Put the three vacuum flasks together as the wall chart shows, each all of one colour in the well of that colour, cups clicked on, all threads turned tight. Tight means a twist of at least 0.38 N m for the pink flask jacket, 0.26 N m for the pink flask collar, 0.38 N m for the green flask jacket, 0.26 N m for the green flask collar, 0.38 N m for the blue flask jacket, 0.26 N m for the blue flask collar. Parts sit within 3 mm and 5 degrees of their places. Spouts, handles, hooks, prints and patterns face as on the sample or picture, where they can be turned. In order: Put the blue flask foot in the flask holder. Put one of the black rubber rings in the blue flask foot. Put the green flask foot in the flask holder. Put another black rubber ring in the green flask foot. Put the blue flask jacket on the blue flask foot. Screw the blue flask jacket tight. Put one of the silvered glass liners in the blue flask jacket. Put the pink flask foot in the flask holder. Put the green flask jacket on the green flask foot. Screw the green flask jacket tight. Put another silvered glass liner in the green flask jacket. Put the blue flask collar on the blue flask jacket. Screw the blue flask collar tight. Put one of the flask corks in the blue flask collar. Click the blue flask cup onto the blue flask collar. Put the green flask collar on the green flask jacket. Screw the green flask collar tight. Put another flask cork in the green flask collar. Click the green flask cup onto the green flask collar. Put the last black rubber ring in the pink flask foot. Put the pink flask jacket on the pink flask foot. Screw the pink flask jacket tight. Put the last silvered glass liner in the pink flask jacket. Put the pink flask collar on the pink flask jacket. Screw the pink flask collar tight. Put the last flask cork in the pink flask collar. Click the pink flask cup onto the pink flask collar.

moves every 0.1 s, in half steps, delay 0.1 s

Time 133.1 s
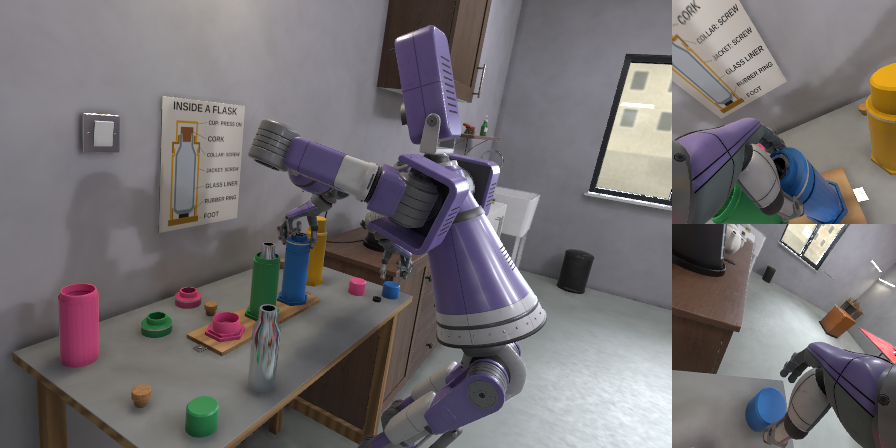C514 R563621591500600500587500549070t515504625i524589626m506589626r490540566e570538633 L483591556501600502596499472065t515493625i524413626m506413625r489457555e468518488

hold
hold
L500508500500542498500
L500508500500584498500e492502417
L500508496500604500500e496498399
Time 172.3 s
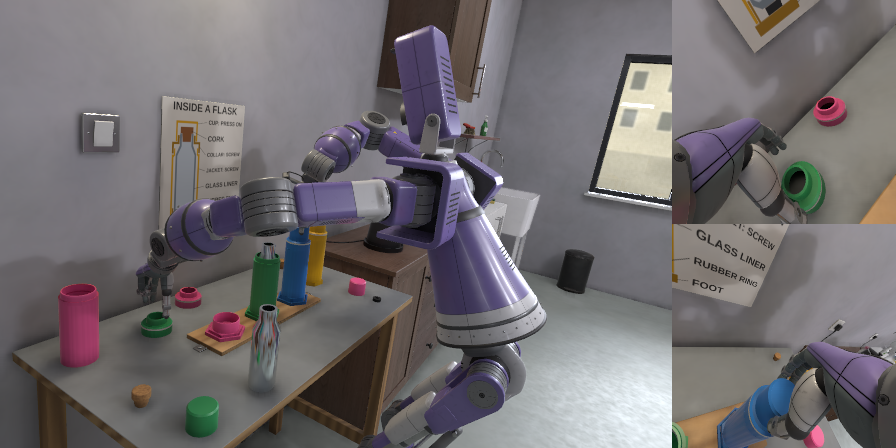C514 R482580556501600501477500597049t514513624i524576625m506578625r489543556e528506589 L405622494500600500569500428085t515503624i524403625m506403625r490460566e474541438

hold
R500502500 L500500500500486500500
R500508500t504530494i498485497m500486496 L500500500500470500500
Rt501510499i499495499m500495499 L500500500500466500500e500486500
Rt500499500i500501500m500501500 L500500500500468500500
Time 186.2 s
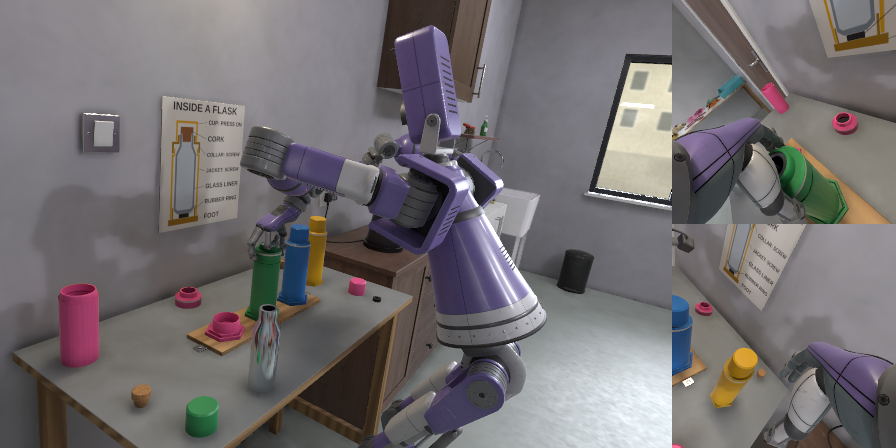C514 R517566618500600499403500525070t515504624i523589626m506589626r490540566e613525633 L465592526500600500573500569070t515495624i524411625m506410625r490460566e466520476

Lt500490500i500506500m500504500r500500498
Lt501482500i499510501m500508500r500500497
Lt501480499i499511500m500509499
Lt501483499i499512500m500509499r500500497
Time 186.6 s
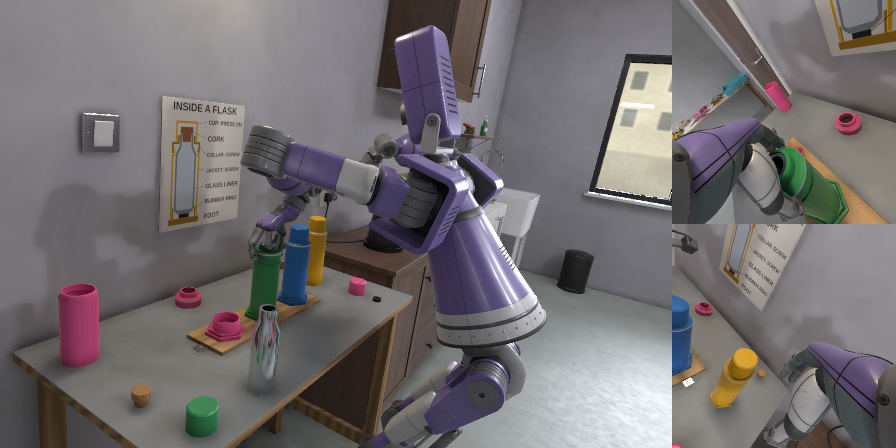C514 R517566618500600499403500525070t515504624i523589626m506589626r490540566e613525633 L465592526500600500572500569066t515493625i524412625m506411625r490460563e466520476

L500500498500524500500t501476497i499516499m500513498r500500497e500492484
L500500498502562500500t501474497
L500500500502590500500t501473496i498516499m500513498r500500497e507488432
L500500500500604500500
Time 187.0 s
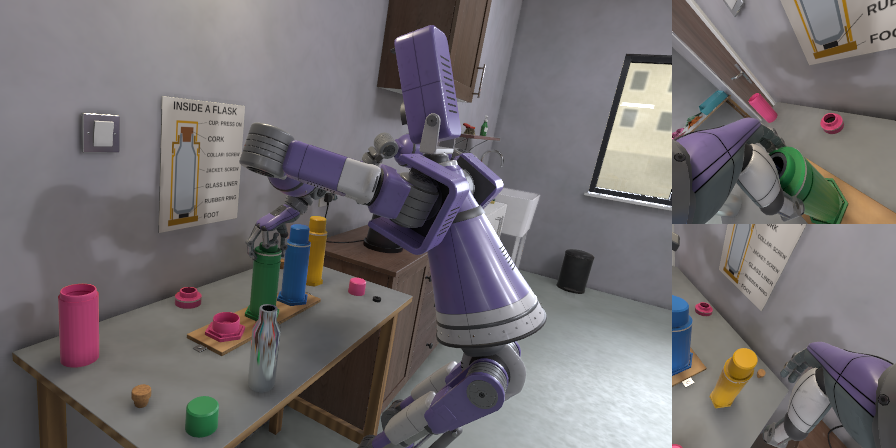C514 R517566618500600499403500525070t515504624i523589626m506589626r490540566e613525633 L465592526500600500593500536065t515493624i524413625m506412625r490460560e467519468

L500502500500612500500e521502394
L500502498500610498500t501473497r500499498
L502500498500612498500
L500500498502610500500
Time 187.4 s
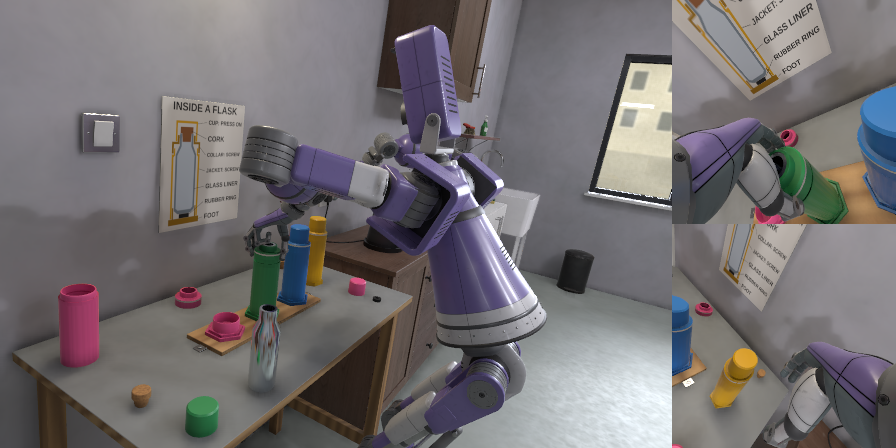C514 R517566618500600499403500525070t515504624i523589626m506589626r490540566e613525633 L465592526501600499590499456065t516493624i524413625m505412625r490459557e473521444

L500502498502600498500t500473497r500499499
L500502498500586498500
L500502500500580498500
L498502500500574498500m501513499r500499499
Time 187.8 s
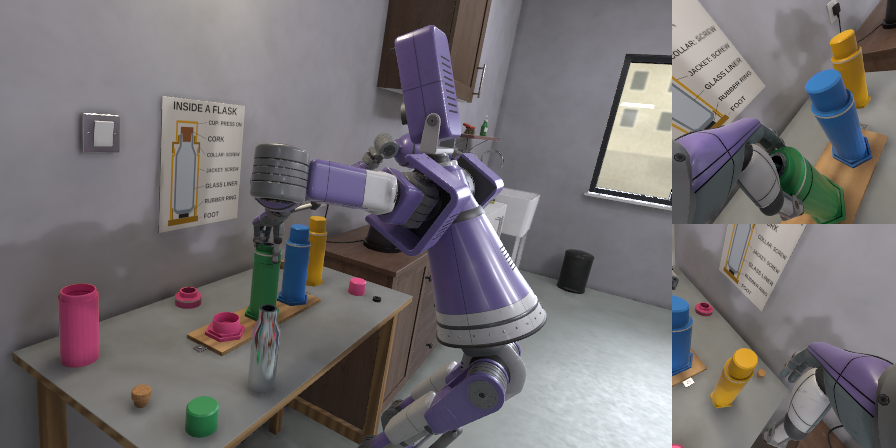C514 R517566618500600499403500525070t515504624i523589626m506589626r490540566e613525633 L465592526500600499542499409065t515493624i524413625m505412625r490458557e479524432

L498502500500574498500e498516496
L498502500500572500500e491526505
Re500500500 L498502500500576500500e486534515
L500502500500584500500e477536532
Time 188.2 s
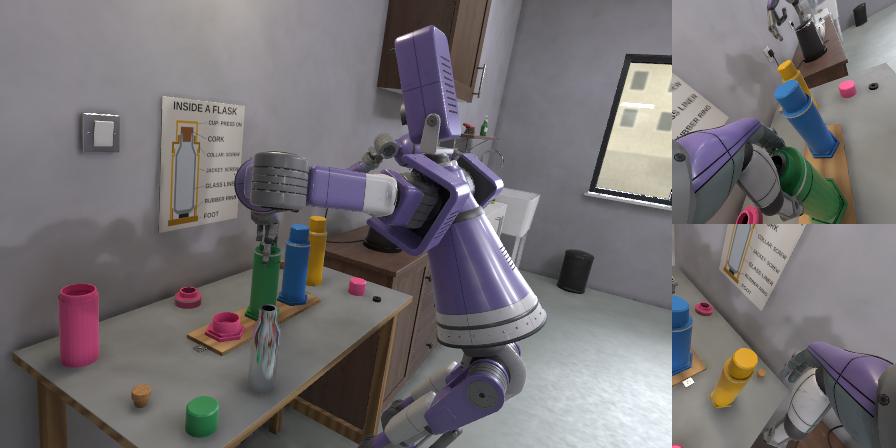C514 R517566617500600499403500525070t515504624i523589626m506589626r490540566e613526633 L465592526500600500488500401065t515493624i524413625m506413625r490457556e478529433

Re500492498 L500502500500590498500
L500502500500596500500
L500500502500588500500t501480499i499511500m501509499
L500500502500554500500t500494500i500503500m500503500
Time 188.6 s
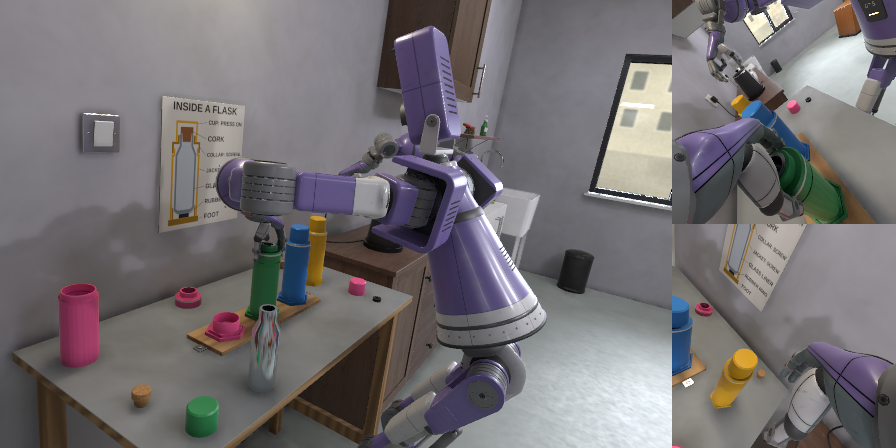C514 R517566617500600499403500525070t515504624i523589626m506589626r490540566e613524633 L465592526500600500429500429065t515493624i524414625m506413625r490457556e471533444

L500498500500518500500t500501500i500499500m500499500
Li500498500m500498500
Lt499501500i500498500m500498500
Lt499501500i500497500m500497500
Lt500506500i500494500m500494500r500501502
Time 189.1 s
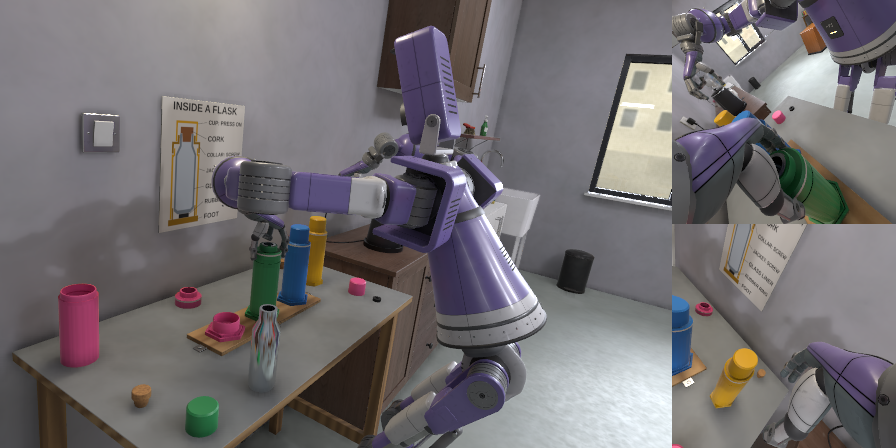C514 R517566617500600499403500525070t515504624i523589626m506589626r490540566e613525633 L465592526500600500424501435070t515496624i525411625m506411625r490457556e471533446

Lt500505500i499495500m500496500r500501505
L500500500500494500500t500503500r500503506
L500502500498464500500r500502506
L500502500498432500500r500501505
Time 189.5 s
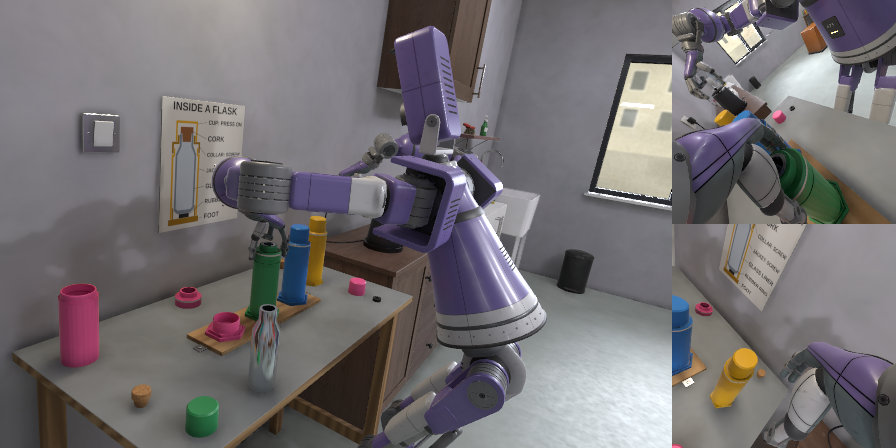C514 R517566618500600499403500525070t515504624i523589626m506589626r490540566e613525633 L465592526500600500427500431080t515501624i524406625m506406625r490459561e472533444

L500500498500412500500m501500500r500500504e532490439
L500498498500408502500
L500500500500412502500
L502500502502414500500
